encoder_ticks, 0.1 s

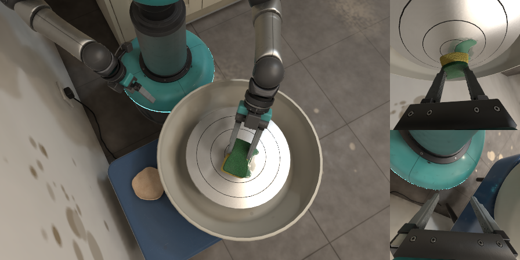R joints 19 39 -72 118 41 -70 84, 187 -14 39, -8 34 -94, 26 92 31, 80. L joints -31 17 27 130 35 -67 -10, 308 330 146, 64 -1 -77, 1 100 0, 41. Torso joints 8. Camera 525 263 903, -30 -8 -95, -29 96 1
2265,2489,1231,3394,2510,1256,3004,80,1701,2242,2360,3528,2448,1288,1935,41,8

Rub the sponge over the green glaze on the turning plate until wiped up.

2265,2489,1231,3394,2510,1255,3004,80,1699,2238,2361,3529,2444,1291,1937,38,8
